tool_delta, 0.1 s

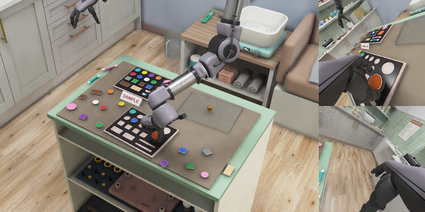R -353 1012 1794, 0 100 0, -96 0 -29, 96, tips 15 -12 123, 26 105 124, 5 106 125, -16 106 122, -40 102 103. L -10 1175 1191, 0 100 0, 46 0 -89, 25, tips 15 -19 125, 23 -73 126, 5 -44 64, -12 -42 57, -28 -39 52. Base. Camera 1222, 0 65 76, 100 0 0

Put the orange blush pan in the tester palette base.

R500500500 L500500501500500500484t501493499i499506499m500500500r500500500l500500500 B500500500
